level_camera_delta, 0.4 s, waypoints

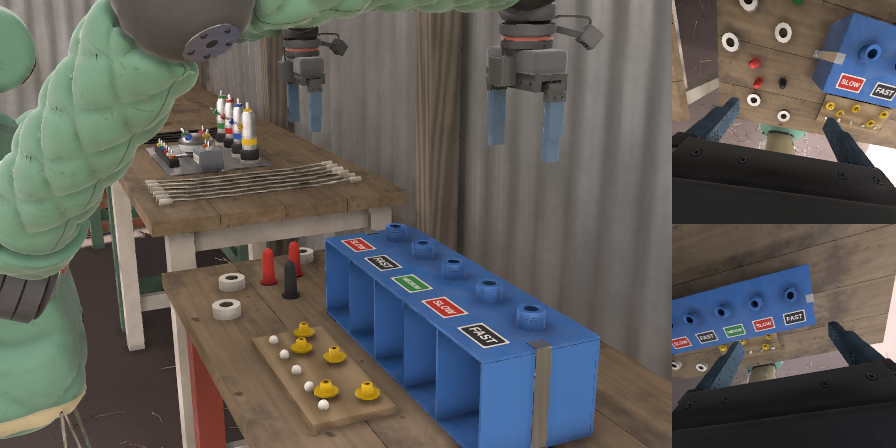R 235 211 1031, 0 100 0, 37 0 -93, 110. L -66 260 1532, 0 100 0, 37 0 -93, 110. Base. Camera 611, -1 29 96, 100 2 0

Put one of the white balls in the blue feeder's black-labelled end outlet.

R499500496501500500500 L499498496501500500500 B461430500
